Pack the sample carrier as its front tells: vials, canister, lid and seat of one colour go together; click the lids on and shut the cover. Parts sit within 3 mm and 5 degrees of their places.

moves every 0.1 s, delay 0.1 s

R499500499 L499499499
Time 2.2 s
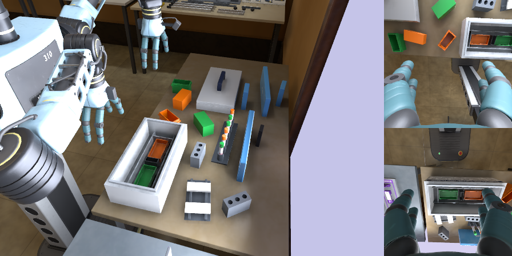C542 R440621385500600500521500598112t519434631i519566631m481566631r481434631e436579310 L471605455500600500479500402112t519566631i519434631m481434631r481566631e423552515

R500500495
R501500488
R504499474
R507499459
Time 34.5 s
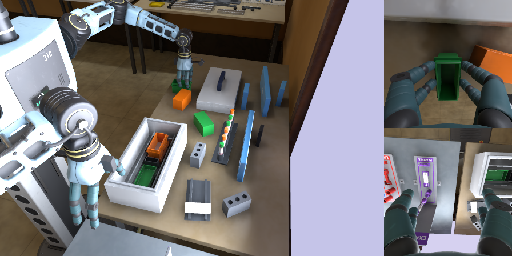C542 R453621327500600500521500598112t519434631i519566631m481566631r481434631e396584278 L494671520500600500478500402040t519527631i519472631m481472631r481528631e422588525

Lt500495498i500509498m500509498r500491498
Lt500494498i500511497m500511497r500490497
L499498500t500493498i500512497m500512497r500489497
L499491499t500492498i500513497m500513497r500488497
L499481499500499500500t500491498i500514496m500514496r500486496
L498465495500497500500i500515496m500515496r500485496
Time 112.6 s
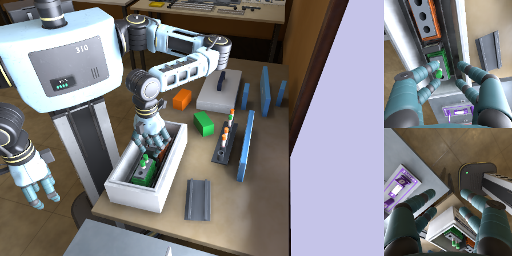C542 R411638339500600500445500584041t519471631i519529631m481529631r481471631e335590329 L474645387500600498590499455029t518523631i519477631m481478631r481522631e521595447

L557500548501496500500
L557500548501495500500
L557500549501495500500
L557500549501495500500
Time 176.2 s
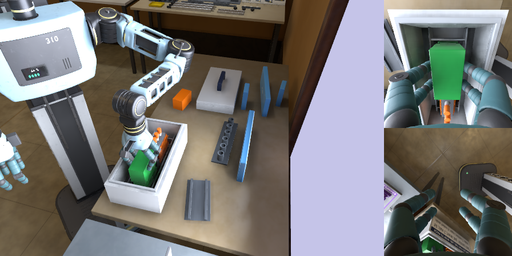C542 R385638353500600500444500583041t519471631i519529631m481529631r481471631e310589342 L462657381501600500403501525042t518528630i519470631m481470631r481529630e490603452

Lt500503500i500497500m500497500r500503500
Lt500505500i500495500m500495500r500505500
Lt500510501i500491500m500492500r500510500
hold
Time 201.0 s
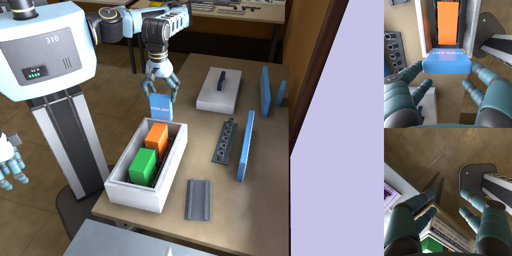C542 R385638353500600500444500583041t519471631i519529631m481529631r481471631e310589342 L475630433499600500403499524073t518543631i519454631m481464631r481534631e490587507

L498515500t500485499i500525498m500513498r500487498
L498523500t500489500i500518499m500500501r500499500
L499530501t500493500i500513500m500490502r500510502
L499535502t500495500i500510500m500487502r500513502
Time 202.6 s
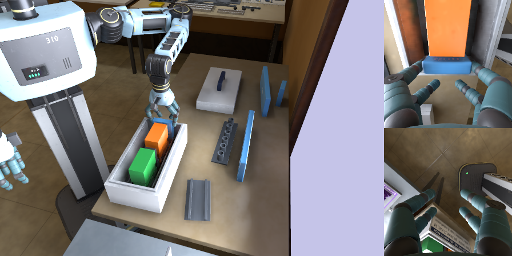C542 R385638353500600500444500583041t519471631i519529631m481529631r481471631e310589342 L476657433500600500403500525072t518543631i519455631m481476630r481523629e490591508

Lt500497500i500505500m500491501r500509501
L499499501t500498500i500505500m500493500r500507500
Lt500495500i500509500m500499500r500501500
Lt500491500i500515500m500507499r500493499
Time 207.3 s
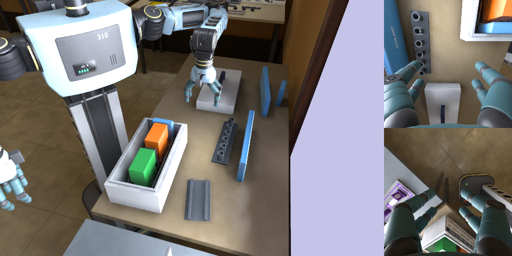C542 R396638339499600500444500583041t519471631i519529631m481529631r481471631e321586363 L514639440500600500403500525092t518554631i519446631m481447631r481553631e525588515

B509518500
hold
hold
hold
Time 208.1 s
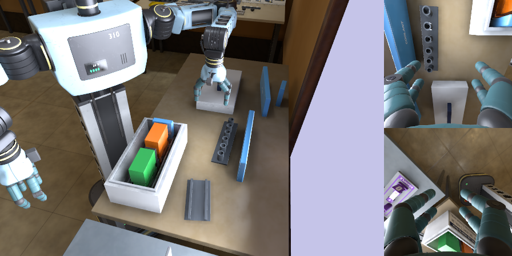C542 R403638340500600500444500583041t519471631i519529631m481529631r481471631e331586365 L521639441500600500403500525092t518554631i519446631m481447631r481553631e534588516

hold
hold
hold
hold
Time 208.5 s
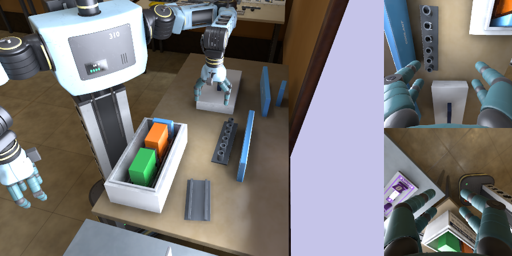C542 R403638340500600500444500583041t519471631i519529631m481529631r481471631e331586365 L520638441500600500403500525092t518554631i519446631m481447631r481553631e534588516

L507501506500499500500
L515501512500497500500
L529503523500491500500
L541504532500484500500
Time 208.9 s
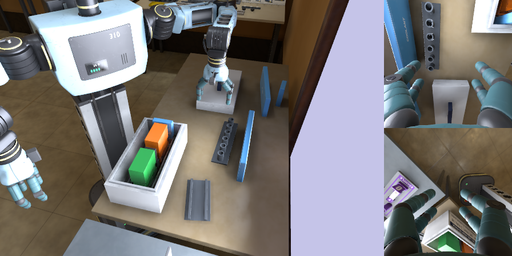C542 R403638340500600500444500583041t519471631i519529631m481529631r481471631e331586365 L523639443500600500403500523092t518554631i519446631m481447631r481553631e533587518

L551505539500476500500
L556506542500471500500
L558506542500468499500
L557506543500467499500
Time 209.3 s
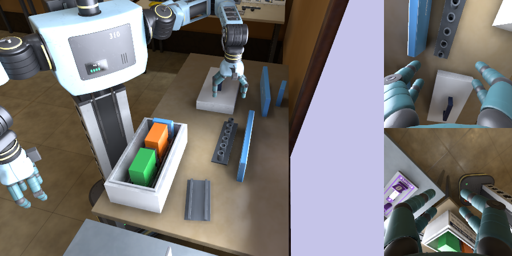C542 R403638340500600500444500583041t519471631i519529631m481529631r481471631e331586365 L539641455499600500400499497092t518554631i519446631m481447631r481553631e526581529

L557506543500466499500
L558506543500466499500e490495509
L558506543501466499500e495500505
L558506543501466499500
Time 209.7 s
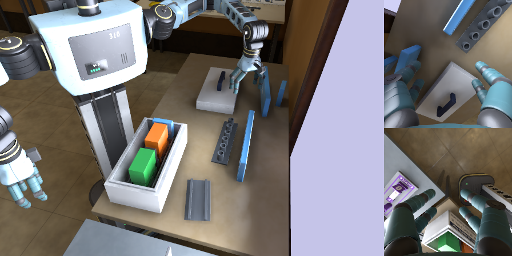C542 R403638340500600500444500583041t519471631i519529631m481529631r481471631e331586365 L558643468499600499408499461092t518554631i519446631m481447631r481553631e521577534

L557506543501467499500
L557506543501467499500
L557506543501467499500
L557506542501466499500
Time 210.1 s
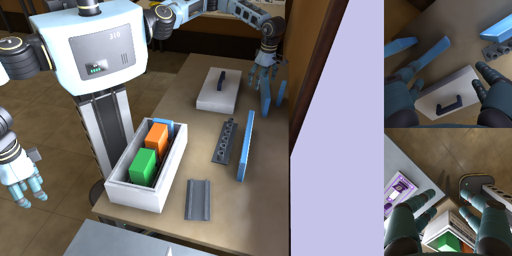C542 R403638340500600500444500583041t519471631i519529631m481529631r481471631e331586365 L577645482499600500428499431092t518554631i519446631m481447631r481553631e521577533

L557506541500469499500
L554506540500472499500
L545505533501480499500
L533504524501488499500
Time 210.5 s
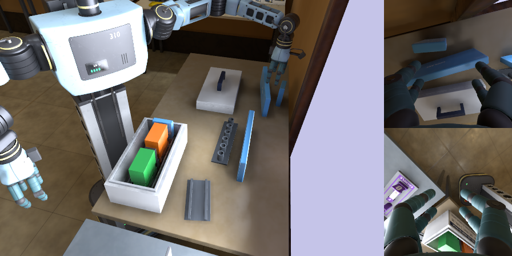C542 R403638340500600500444500583041t519471631i519529631m481529631r481471631e331586365 L595647495499600499455499411092t518554631i519446631m481447631r481553631e526581529

L519503514
hold
L502500502
hold
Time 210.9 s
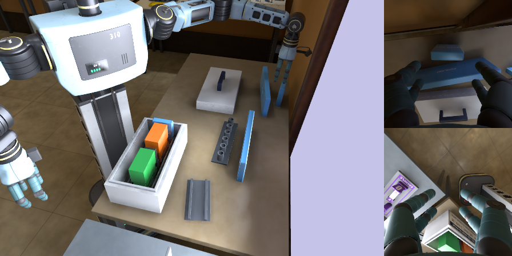C542 R403638340500600500444500583041t519471631i519529631m481529631r481471631e331586365 L602648500499600500462499408092t518554631i519446631m481447631r481553631e530584524

L499499500500500499500
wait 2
L499503500
L499508500
L498518500
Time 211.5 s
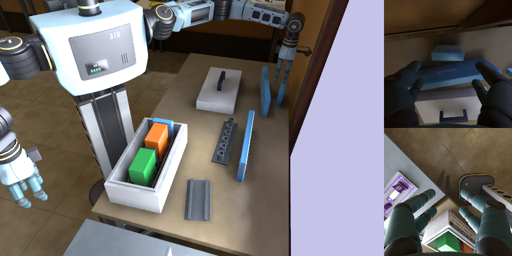C542 R403638340500600500444500583041t519471631i519529631m481529631r481471631e331586365 L602648500500600500462500408092t518554631i519446631m481447631r481553631e530584524

L498526500
L498530500
L499529500
L499524501500500499500
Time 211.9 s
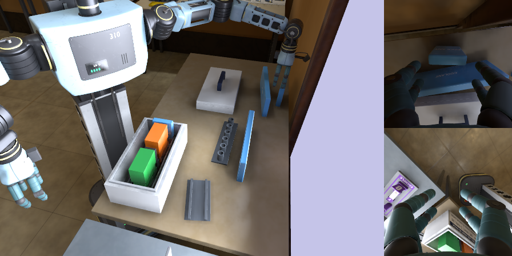C542 R403638340500600500444500583041t519471631i519529631m481529631r481471631e331586365 L602655500500600500462500408092t518554631i519446631m481447631r481553631e530586523

L499518501
hold
hold
hold
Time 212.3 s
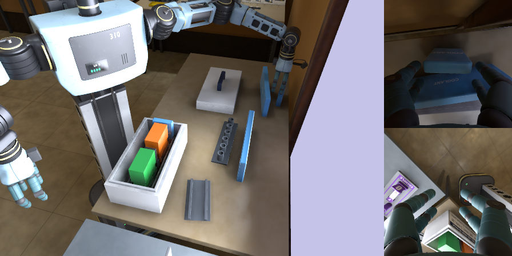C542 R403638340500600500444500583041t519471631i519529631m481529631r481471631e331586365 L602662500500600500462500408092t518554631i519446631m481447631r481553631e531587522

L499500500
hold
hold
Lt500487500i500512500m500512500r500488500
hold
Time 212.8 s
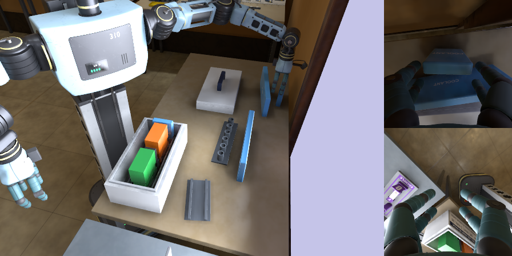C542 R403638340500600500444500583041t519471631i519529631m481529631r481471631e331586365 L602663500500600500462500408091t518554631i519446631m481447631r481553631e531587522

Lt500488500i500511500m500512500r500488500
Lt500498500i500504500m500504500r500496500
Lt500488500i500520499m500518499r500482499
Lt500477497i500536494m500532494r500467494
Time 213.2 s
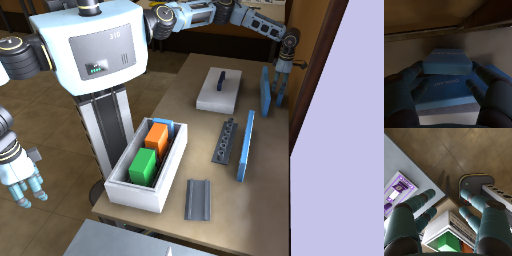C542 R403638340500600500444500583041t519471631i519529631m481529631r481471631e331586365 L602663500500600500462500408074t518544631i519454631m481459631r481542631e531587522

Lt500471495i500544490m500538490r500461490
Lt500476497i500538493m500523494r500477494
L498494500t500475496i500536493m500506498r500494498
L498486500t500481498i500528496m500489504r500511504
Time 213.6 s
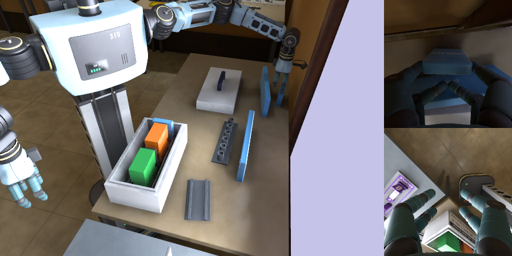C542 R403638340500600500444500583041t519471631i519529631m481529631r481471631e331586365 L602663500500600500462500408070t518542631i519455631m481492624r481507625e531587522

L497471499t500485499i500522498m500484505r500517505
L494454496500498500500t500488500i500518499m500483505r500518505
L488442490500495500500t500490500i500515499m500486503r500514503
L480437483500491500500t500491500i500513500m500489502r500511502
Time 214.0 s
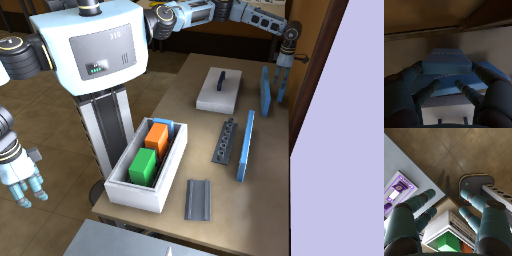C542 R403638340500600500444500583041t519471631i519529631m481529631r481471631e331586365 L601653499500600500463500407071t518542631i519455631m481477630r481523630e530585524

L472440474500488500500t500492500i500512500m500492501r500508501e489490514
L463446467500485500500t500493500i500511500m500494500r500506500
L457456460500482500500i500510500m500495500r500505500
L452465456500481501500m500496500
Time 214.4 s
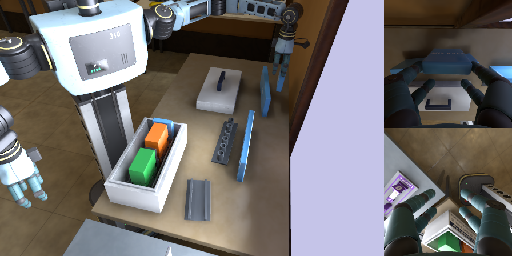C542 R403638340500600500444500583041t519471631i519529631m481529631r481471631e331586365 L592635491501600500475500403072t518542631i519454631m481468631r481532631e526581529

L449474452500481501500t500491500i500513500m500501500r500499500
L446481451500481501500t500488499i500519499m500507499r500493499
L445487450499481501500t500486499i500523499m500511499r500490499
L444492449499481501500i500521499m500508499
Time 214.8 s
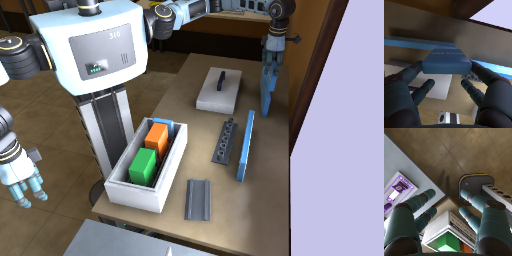C542 R403638340500600500444500583041t519471631i519529631m481529631r481471631e331586365 L577627476501600501496501400072t518542631i519454631m481469631r481531631e524579531

L444495448499481501500t500489499i500518499m500502500r500498500
L444498448499481501500t500491500i500515500m500496501r500504501
L445499448499481501500t500492500i500513500m500493501r500507501
L445500448499480501500t500493500i500512500m500493501r500507501
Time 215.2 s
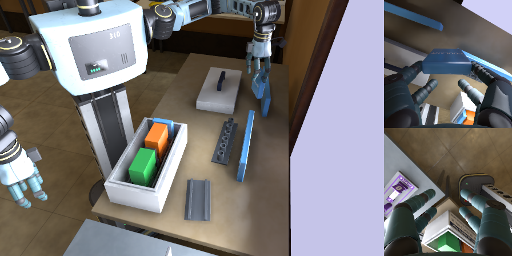C542 R403638340500600500444500583041t519471631i519529631m481529631r481471631e331586365 L560625459501600500517500401072t518542631i519454631m481472631r481528631e526580528

L445500448500480501500i500511500m500494500r500506500
L444500448500481501500t500494500i500510500
L444499448499481501500t500493500i500511500e525522450
L444499448499481500500t500490500i500515500m500503500r500496500e523521445
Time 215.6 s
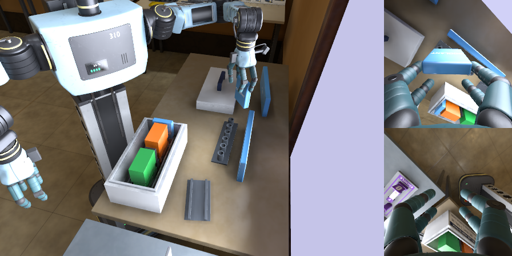C542 R403638340500600500444500583041t519471631i519529631m481529631r481471631e331586365 L543626442501600501538501407072t518542631i519454631m481466631r481534631e534586518

L445499448499481500500t500487499i500522499m500509499r500490499
L445499449499481500500t500486499i500524498m500511498r500489498
L445499449499481501500t500487499i500521499m500507499r500493499e511508432
L445499449499481501500t500489499i500517499m500499500r500501500e506496431
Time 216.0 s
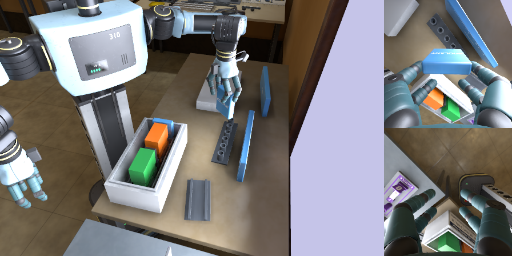C542 R403638340500600500444500583041t519471631i519529631m481529631r481471631e331587365 L525626425501600500556500417071t518542631i519454631m481474630r481526630e540593499

L445499449500481500500t500491500i500515500m500495501r500506501e502486432
L445499449500481500500t501492500i500513500m500493501r500507501e497480432
L445500449500481500500t501493500i500512500m500494501r500507501e491479432
L446500450499481500500t500494500i500511500m500495501e485484433
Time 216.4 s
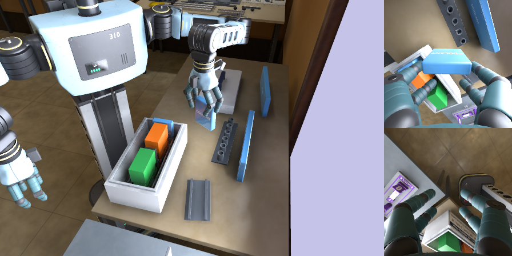C542 R403638340500600500444500583041t519471631i519529631m481529631r481471631e331586365 L508626409500600501572500431072t519542631i519454631m481470631r481530631e542590477

L446500450499481500500i500510500m500496500r500504500
L446501450499481500500t500492500i500513500m500499500r500501500
L446501449499481500500t500489499i500518499m500505499r500495499
L446501449499481501500t500486498i500523498m500510498r500490498
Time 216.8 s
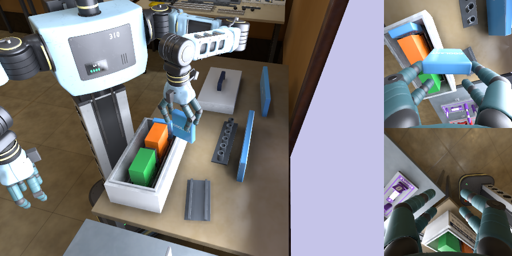C542 R403638340500600500444500583041t519471631i519529631m481529631r481471631e331586365 L491626392501600501585500447072t519542631i519454631m481466631r481534631e536586455

L446501449499481501500i500524498m500510498r500489498
L446502449498482501500t500488499i500520499m500504500r500496500
L446503450498485500500t500490500i500517500m500498501r500503501
L447504450498488500500t500492500i500514500m500494501r500507501
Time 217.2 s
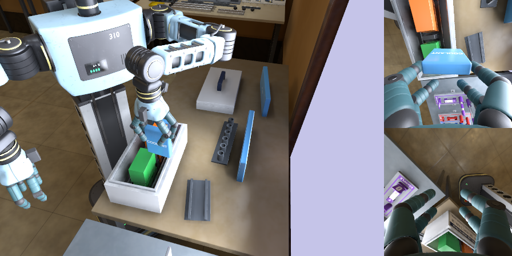C542 R403638340500600500444500583041t519471631i519529631m481529631r481471631e331586365 L474627376500600502594500466071t518541631i519454631m481475630r481525630e522585436

L453505456499491500500t500493500i500513500m500493501r500507501
L463507465t500493500i500512500m500493501r500506501
L475506478t500494500i500511500r500505500
Li500510500m500496500r500504500
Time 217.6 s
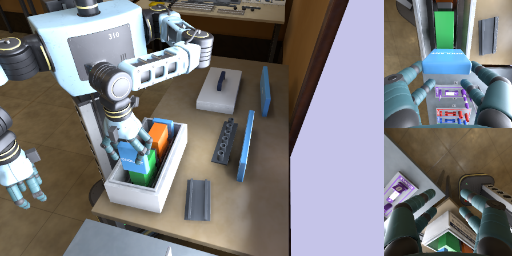C542 R402638339500600500445500583041t519471631i519529631m481529631r481471631e331586365 L459629362501600502597500475072t518542631i519454631m481468631r481532631e505583424

L496501496t500493500i500512500m500499500r500501500
Lt500490500i500517500m500504500r500495500
Lt500487499i500522499m500510499r500491499
Lt500486499r500490499
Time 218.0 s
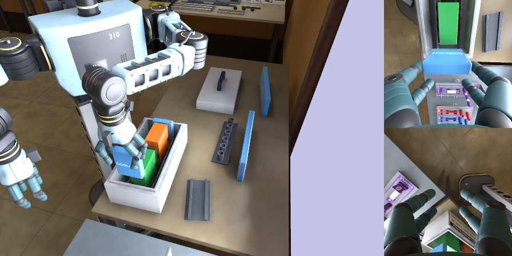C542 R403638340500600500444500583041t519471631i519529631m481529631r481471631e331586365 L457629360500600501597500475072t518542631i519454631m481467631r481532631e501584422

Lt500488499i500519499m500505499r500495499
Lt500490500i500516499m500498500r500502500
Lt500492500i500514500m500495501r500506501
L501499502i500512500m500493501r500507501
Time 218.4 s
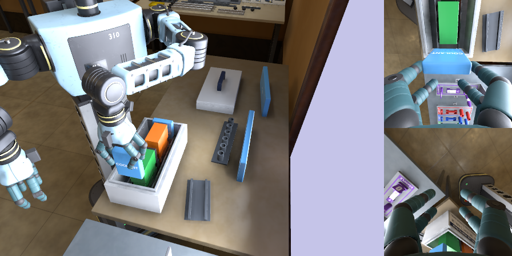C542 R403638340500600500445500583041t519471631i519529631m481529631r481471631e331586365 L457629359500600501597500475072t518542631i519454631m481473630r481527630e501584422

Lt500493500i500511500r500506501
L501499502i500510500m500495500r500505500
Lt500494500
Lt500492500i500513500m500501500r500499500
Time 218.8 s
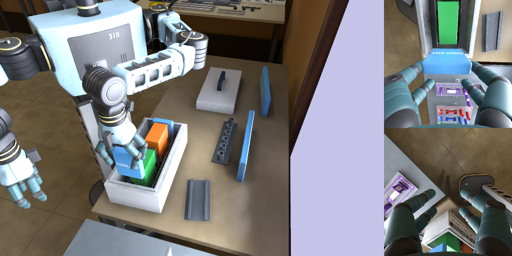C542 R403638340500600500444500583041t519471631i519529631m481529631r481471631e331586365 L457630360500600501597500475072t518542631i519454631m481467631r481534631e501584422

Lt500489499i500519499m500506499r500493499
Lt500486498i500523498m500511498r500489498
L500500502t500486499i501522499m500509499r500491499
L501504503499499500500t500489500i501518499m500502500r500498500
L503510504499498501500t500491500i501516500m500496501r500504501
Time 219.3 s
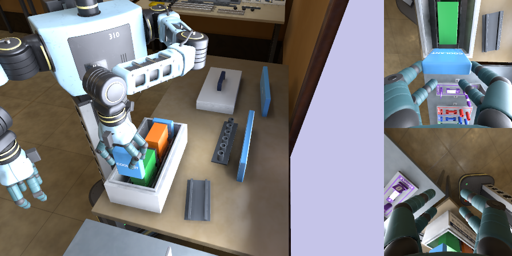C542 R403638340500600500444500583041t519471631i519529631m481529631r481471631e331586365 L457630360500600501597500475071t518541631i519454631m481474630r481526630e501584422

L503519504t500492500i501514500m500493501r500507501
L502527503t500493500i501512500m500493501r500507501
L501534501i501511500m500494500r500506500
L500537500t500494500i501510500
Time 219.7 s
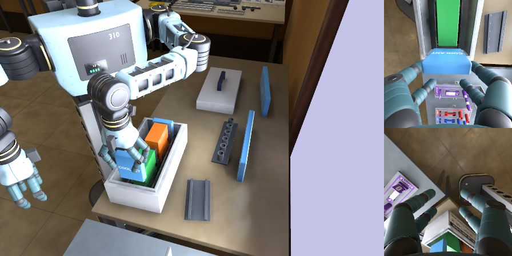C542 R403638340500600500444500583041t519471631i519529631m481529631r481471631e331586365 L458635360500600500597500477072t518542631i519454631m481469631r481531631e503586423

L499535500i501511500
L499530500t500491500i501515500m500503500r500497500
L500525501t500487499i501521499m500509499r500491499
L500522502t500486499i501523498m500510499r500489499
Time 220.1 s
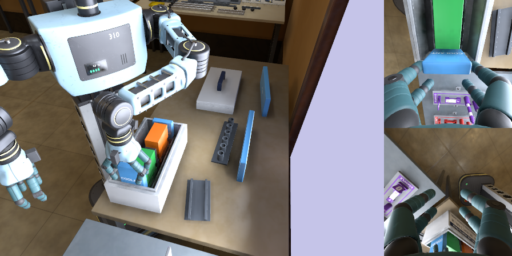C542 R403638340500600500444500583041t519471631i519529631m481529631r481471631e331586365 L458646360500600500597500477072t518542631i519454631m481466631r481534631e502592423

L501521502t500487499i501521499m500507499r500493499
L501521502t500489499i501517499m500499500r500501500
L501518502t500491500i501515500m500495501r500505501
L500513503t500492500i501513500m500493501r500507501
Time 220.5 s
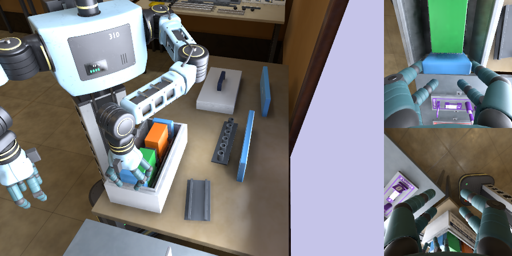C542 R403638340500600500444500583041t519471631i519529631m481529631r481471631e331586365 L458654360499600500597501477071t518542631i519454631m481474630r481525630e502595423

Lt500493500i501512500m500494501r500506501
L500502502t500493500i501511500m500495500r500505500
Lt500494500i501510500m500496500r500504500
Lt500493500i501511500m500498500r500502500
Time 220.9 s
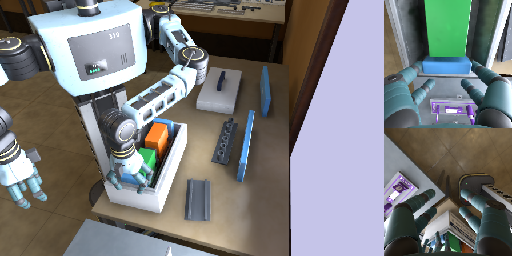C542 R403638340500600500444500583041t519471631i519529631m481529631r481471631e331586365 L458657360499600500597500477072t518542631i519454631m481468631r481532631e502597423

Lt500490500i501517500m500504500r500496500
Lt500487499i501522499m500509499r500491499
L500500502t500490499i501517499m500508499r500493499
Lt500497500i500506500m500499500r500501500
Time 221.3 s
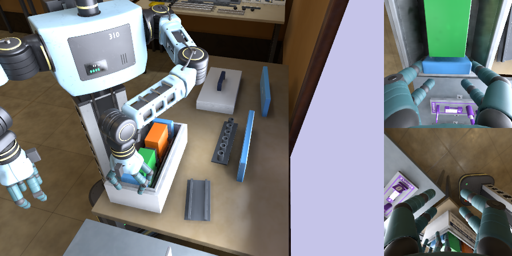C542 R403638340500600500444500583041t519471631i519529631m481529631r481471631e331586365 L458657360499600500597500477072t518542631i519454631m481469631r481531631e502597423

Lt500502500i500498500m500493501r500507501
Lt500504500i500496500m500490501r500510501
Lt500505500i500495500m500490500r500510500
Lt500511500i500489500m500482500r500518500
